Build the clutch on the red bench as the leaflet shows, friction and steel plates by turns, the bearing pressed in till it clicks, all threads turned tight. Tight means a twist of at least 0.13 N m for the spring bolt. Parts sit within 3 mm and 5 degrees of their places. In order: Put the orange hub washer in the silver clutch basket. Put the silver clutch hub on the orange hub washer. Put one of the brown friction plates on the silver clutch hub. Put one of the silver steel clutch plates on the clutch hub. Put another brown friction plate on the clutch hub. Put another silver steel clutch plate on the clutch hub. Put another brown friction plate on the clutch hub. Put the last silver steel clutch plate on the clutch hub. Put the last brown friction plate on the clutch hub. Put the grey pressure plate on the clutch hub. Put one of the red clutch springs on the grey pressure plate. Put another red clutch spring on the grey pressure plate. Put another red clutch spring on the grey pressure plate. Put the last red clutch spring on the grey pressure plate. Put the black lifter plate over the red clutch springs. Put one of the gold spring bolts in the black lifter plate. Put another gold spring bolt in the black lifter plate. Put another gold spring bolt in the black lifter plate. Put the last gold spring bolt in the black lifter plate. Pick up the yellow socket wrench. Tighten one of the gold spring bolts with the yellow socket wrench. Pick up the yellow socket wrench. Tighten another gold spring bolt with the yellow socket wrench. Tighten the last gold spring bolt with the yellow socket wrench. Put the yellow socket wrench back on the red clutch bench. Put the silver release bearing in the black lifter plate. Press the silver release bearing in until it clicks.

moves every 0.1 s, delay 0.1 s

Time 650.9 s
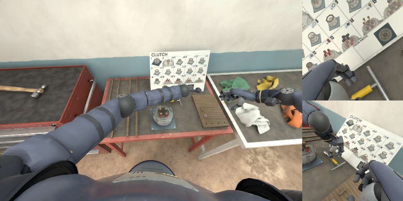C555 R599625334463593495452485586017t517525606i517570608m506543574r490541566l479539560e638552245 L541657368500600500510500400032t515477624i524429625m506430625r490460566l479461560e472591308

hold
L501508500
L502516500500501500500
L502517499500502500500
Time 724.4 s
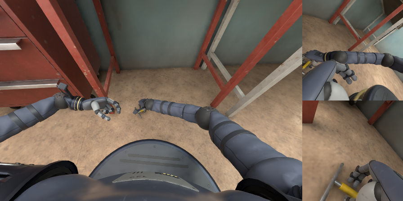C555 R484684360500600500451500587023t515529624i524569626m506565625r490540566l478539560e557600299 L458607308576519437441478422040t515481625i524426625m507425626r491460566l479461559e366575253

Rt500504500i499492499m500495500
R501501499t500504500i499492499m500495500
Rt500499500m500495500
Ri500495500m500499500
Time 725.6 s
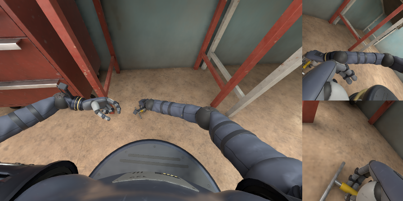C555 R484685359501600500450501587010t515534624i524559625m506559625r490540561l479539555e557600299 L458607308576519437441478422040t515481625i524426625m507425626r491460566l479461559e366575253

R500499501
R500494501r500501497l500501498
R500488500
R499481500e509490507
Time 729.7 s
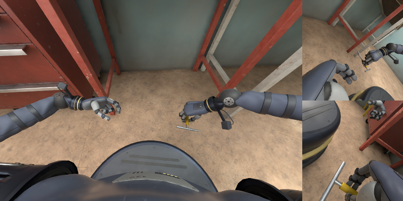C555 R547631312500600500401500517010t515534624i523559625m506559625r490542556l478542551e631553269 L458607308576519437441478422040t515481625i524426625m507425626r491460566l479461559e366576253

R500475500e500478499 L500475500e499476500
R500474500e501478499 L500476500e499477500
R500477500e500480499 L500479500e500479500
R500477500e500479500 L500478500e500478500
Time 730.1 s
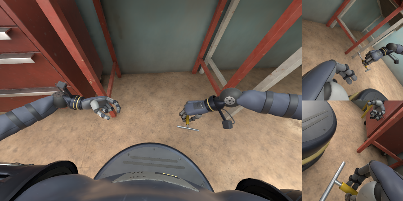C555 R547630312500600501401500517010t515534624i523559625m506559625r490542556l478542551e631551268 L458606308576519437441478422040t515481625i524426625m507425626r491460566l479461559e366574254

R500478500e500478501 L500478499e500478500
R500479499e500478500 L500478499e500479500
R500481500e500480501 L500481500e500481500
R500481500e500481500 L500482500e500482500
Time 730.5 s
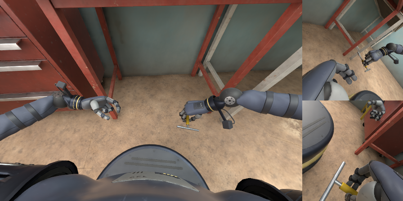C555 R547630312500600500401500517010t515534624i523559625m506559625r490542556l478542551e631551268 L458605308576519437441478422040t515481625i524426625m507425626r491460566l479461559e366574253

R500481500e500482500 L500482500e500482500
R500480500e500482500 L500481500e500481500
R500480500e500481500 L500481500e500481500
R500481500e500481500 L500481500e500481500
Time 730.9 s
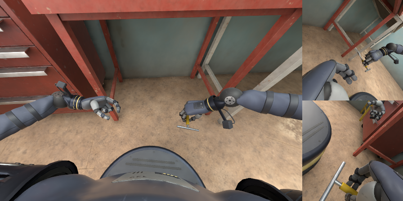C555 R547630312500600500401500517010t515534624i523559625m506559625r490542556l478542551e631552268 L458605308576519437441478422040t515481625i524426625m507425626r491460566l479461559e366575253

R500480500e500481500 L500480500e500481500
R500480500e500480500 L500480500e500481500
R500481500e500481501 L500482500e500482500
R500481500e500482500 L500482500e500482500
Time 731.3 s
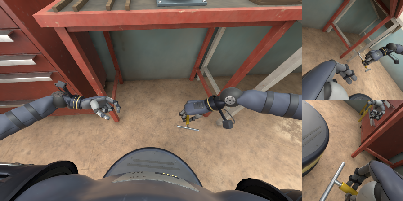C555 R547630312500600500401500517010t515534624i523559625m506559625r490542556l478542551e631551268 L458605308576519437441478422040t515481625i524426625m507425626r491460566l479461559e366574254

R500482500e500482500 L500482500e500482500
R500481500e500482500 L500481499e500481500
R500480500e500481500 L500481499e500481500
R500481500e500481500 L500482500e500482500
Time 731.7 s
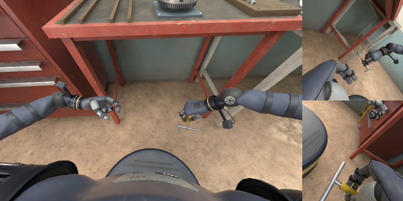C555 R547629312500600500401500517010t515534624i523559625m506559625r490542556l478542551e631551268 L458605308576519437441478422040t515481625i524426625m507425626r491460566l479461559e366573253

R500483499e500482501 L500483500e501483500
R500480500e500480500 L500481500e501481500
R500477500e500478500 L500477500e500478500
R500477500e500478500 L500478500e500478500
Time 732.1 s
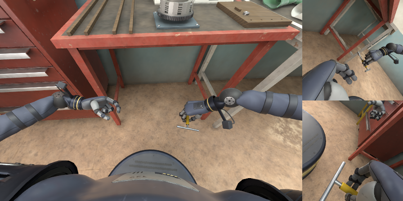C555 R547630312500600500401500517010t515534624i523559625m506559625r490542556l478542551e631551268 L458606308576519437441478422040t515481625i524426625m507425626r491460566l479461559e366574253

R500478500e500478500 L500478500e500478500
R500477500e500478500 L500478500e500478500
R500477500e500478500 L500477500e500478500
R500477500e500478500 L500478500e500478500
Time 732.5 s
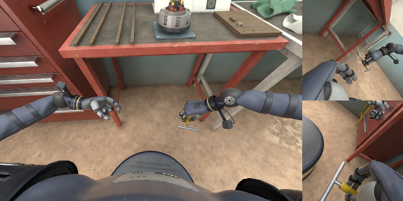C555 R547630312500600500401500517010t515534624i523559625m506559625r490542556l478542551e631552268 L458605308576519437441478422040t515481625i524426625m507425626r491460566l479461559e366575253

R500478500e500478500 L500479500e500478500
R500479499e500478501 L500479500e500478500
R500478500e500478501 L500478500e500478500
R500477500e500478500 L500477500e500478500
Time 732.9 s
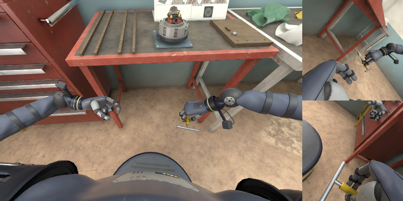C555 R547630312500600500401500517010t515534624i523559625m506559625r490542556l478542551e631552268 L458606308576519437441478422040t515481625i524426625m507425626r491460566l479461559e366575253

R500477500e500478500 L500478500e500478500
R500477500e500478500 L500478499e500478500
R500478500e500478500 L500478500e500479500
R500478500e500479500 L500478500e500479500
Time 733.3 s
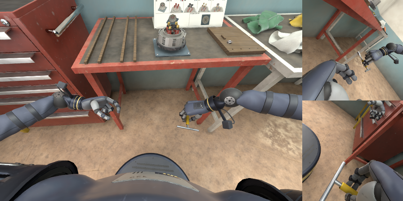C555 R547630312500600500401500517010t515534624i523559625m506559625r490542556l478542551e631551268 L458605308576519437441478422040t515481625i524426625m507425626r491460566l479461559e366574253

R500478500e500479500 L500479500e500479500
R500479500e500479501 L500480500e500479500
R500482499e499480501 L500483500e501481500
R500486499e499482502 L500486500e501484500
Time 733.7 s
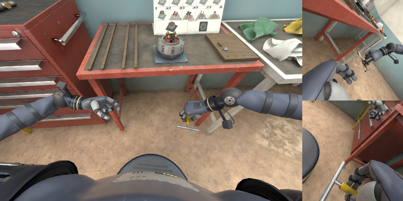C555 R547631312500600500401500517010t515534624i523559625m506559625r490542556l478542551e631551269 L458606308576519437441478422040t515481625i524426625m507425626r491460566l479461559e366574254

R500489500e499487502 L500489500e501488500
R500492501e500491501 L500493500
Re500498499 L500496500
R500498500t501519493i498490496m500492497r500501500
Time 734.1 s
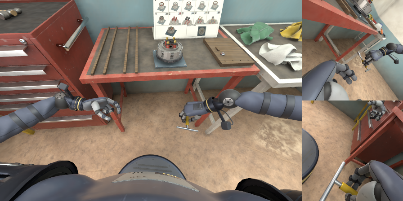C555 R547632312500600500401500517010t515534624i523559625m506559625r490542556l478542551e631552269 L458608308576519437441478422040t515481625i524426625m507425626r491460566l479461559e366575253

hold
hold
hold
R500498500 L500498500
R500495500e500494501 L500495500e500496500
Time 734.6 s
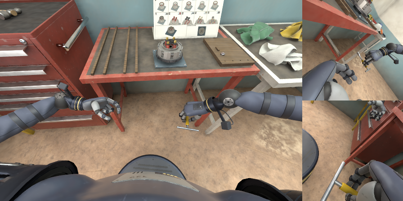C555 R547632312500600500401500517010t514534624i523559625m506559625r490543556l478542551e631552269 L458607308576519437441478422040t515481625i524426625m507425626r491460566l479461559e366575253

R500491500e500490501 L500492500e500491500
R500487500e500487501 L500488499e500487500
R500484500e500484500 L500485499e500485500
R500480500e500481500 L500481500e500481500
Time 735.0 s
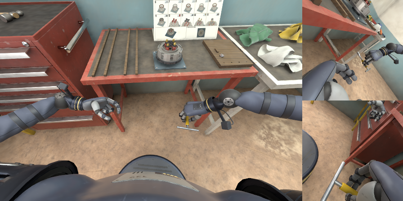C555 R547632312500600500401500517010t514534624i523559625m506559625r490543556l478542551e631551269 L458607308576519437441478422040t515481625i524426625m507425626r491460566l479461559e366574253

R500477499e500478500 L499477500e500478500
R500474499e501477499 L499474500e499476500
R500475500e501479499 L500475499e499477500
R500477500e500480500 L500479500e500479500
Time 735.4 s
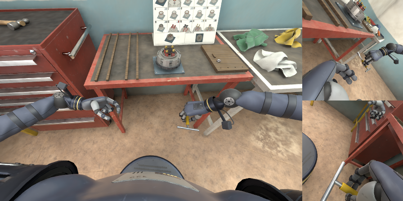C555 R547630312500600501401500517010t514534624i523559625m506559625r490543556l478542551e631550268 L458606308576519437441478422040t515481625i524426625m507425626r491460566l479461559e366573253

R500478500e500479500 L500479500e500479500
R500478500e500479500 L500479500e500479500
R500478500e500479500 L500478500e500479500
R500478500e500479500 L500478500e500479500
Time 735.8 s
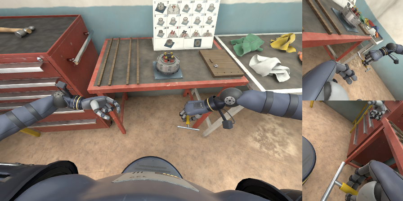C555 R547630312500600500401500517010t514534624i523559625m506559625r490543556l478542551e631550268 L458606308576519437441478422040t515481625i524426625m507425626r491460566l479461559e366573253

R500479500e500479501 L500479499e500479500
R500480500e500480501 L500481499e500480500
R500480499e500481500 L500481500e500481500
R500480499e500481500 L500481500e500481500
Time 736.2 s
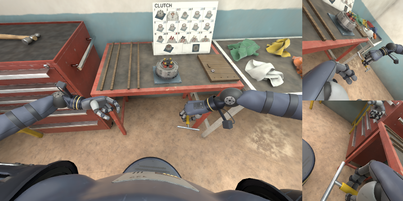C555 R547630312500600500401500517010t514534624i523559625m506559625r490543556l478542551e631550268 L458605308576519437441478422040t515481625i524426625m507425626r491460566l479461559e366573253

R500480500t503519493i499491497m500491496e500480501 L500480500e500481500
R500480500e500481501 L500480500e500481500
R500480500e500481500 L500480500e500481500
R500480500e500481500 L500480500e500480500
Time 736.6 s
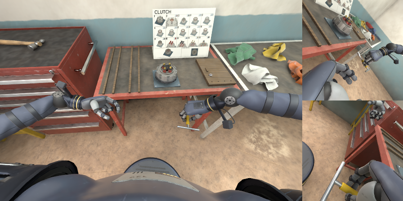C555 R547630312500600500401500517010t515534624i523559625m507559625r490543556l478542551e631550268 L458605308576519437441478422040t515481625i524426625m507425626r491460566l479461559e366573253

R500479500e500480501 L500481499e500480500
R500480500e500480500 L500481500e500480500
R500480500e500480501 L500481500e500481500
R500480500e500481500 L500480500e500481500
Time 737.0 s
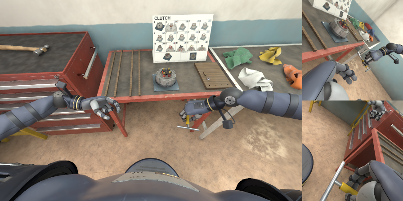C555 R547630312500600500401500517010t515534624i523559625m507559625r490543556l478542551e631551268 L458605308576519437441478422040t515481625i524426625m507425626r491460566l479461559e366574253

R500480500e500481500 L500481499e500481500
R500481499e500481500 L500481500e500481500
R500480499e500481500 L500480500e500481500
R500480500e500481500 L500481500e500481500
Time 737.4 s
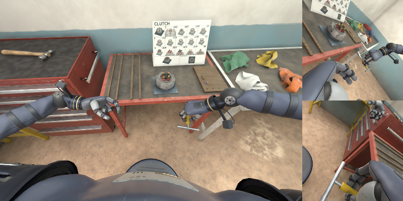C555 R547630312500600500401500517010t515534624i523559625m507559625r490543556l478542551e631550268 L458605308576519437441478422040t515481625i524426625m507425626r491460566l479461559e366573253

R500480500e500481501 L500481499e500480500
R500480500e500480501 L500480500e500480500
R499480500e500480501 L500480500e500481500
R500481500e500481501 L500482500e500482500
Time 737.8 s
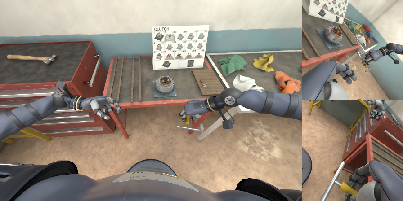C555 R547630312500600500401500517010t515534624i523559625m507559625r490543556l478542551e631550268 L458605308576519437441478422040t515481625i524426625m507425626r491460566l479461559e366573253

R500481500e500482500 L500482500e500482500
R500481500e500482500 L500482500e500482500
R500481499e500482500 L500481500e500482500
R500481499e500482500 L500482499e500482500
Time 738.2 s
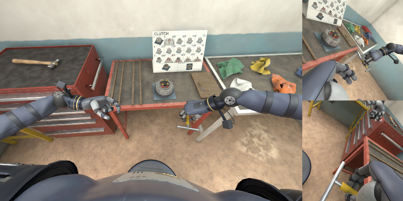C555 R547630312500600500401500517010t515534624i523559625m507559625r490543556l478542551e631550268 L458605308576519437441478422040t515481625i524426625m507425626r491460566l479461559e366573253

R500482500e500482500 L500483499e500482500
R500485500e499483501 L500485500e501484500
R500489500e499485502 L500488500e502487500
R500492500e499490502 L500493500e501491500
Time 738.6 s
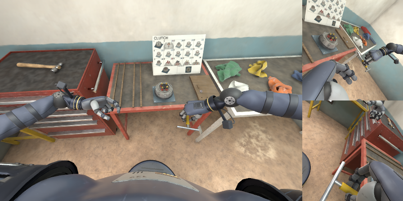C555 R547631312500600500401500517010t515534624i523559625m507559625r490543556l478542551e631551269 L458606308576519437441478422040t515481625i524426625m507425626r491460566l479461559e366574253

L500497500
hold
hold
hold
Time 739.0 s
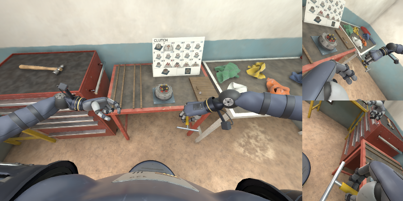C555 R547632312500600500401500517010t515534624i523559625m507559625r490543556l478542551e631552269 L458607308576519437441478422040t515481625i524426625m507425626r491460566l479461559e366575253

hold
B507500500
B519500500
B533500500
B545500500
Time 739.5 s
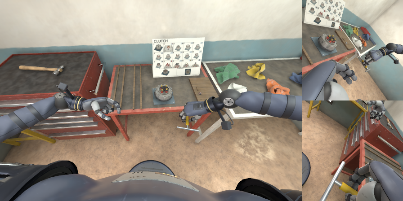C555 R547631313500600501401500517010t515534624i523559625m507559625r490543556l478542551e631552273 L458607308576519438441479422040t515481625i524426625m507425626r491460566l479461559e366575258

B555500500
B560500500
B561500501
Rt504519494 B558500501
